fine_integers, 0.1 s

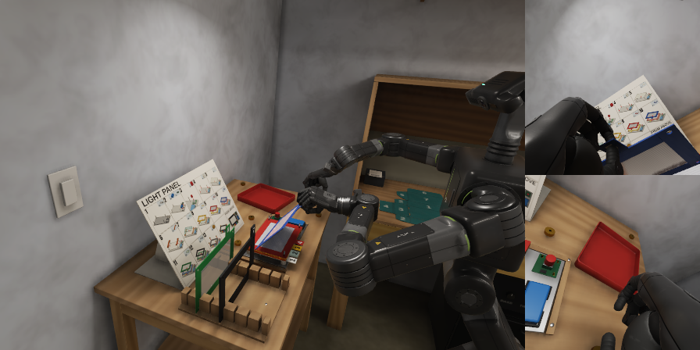R 525 -161 120, 0 0 -100, 97 -25 1, 18, tips 17 24 107, 17 70 107, 6 43 74, -10 41 66, -22 39 59. L 501 100 182, 73 6 -68, -67 -15 -73, 0, tips 17 -39 106, 20 -51 108, 7 -45 63, -10 -42 56, -22 -42 51. Base. Camera 217 967 656, 41 -83 -37, -88 -47 6
52477,-16056,12006,24820,19171,33,1776,1691,2385,10672,1691,6989,10737,647,4332,7373,-966,4062,6588,-2165,3937,5926,50062,9976,18227,-18826,15769,-7607,0,1732,-3856,10576,1953,-5129,10776,671,-4469,6291,-991,-4218,5617,-2177,-4184,5103,0,0,0

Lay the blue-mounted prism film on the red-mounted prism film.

52492,-16035,12021,24812,19168,29,1820,1706,2401,10672,1650,6988,10727,648,4382,7337,-969,4057,6527,-2145,3940,5935,50118,8922,16767,-17499,14506,-8951,0,1950,-5483,9545,2243,-3599,9613,672,-4471,6283,-1039,-4164,5683,-2106,-4104,5160,11,-18,6
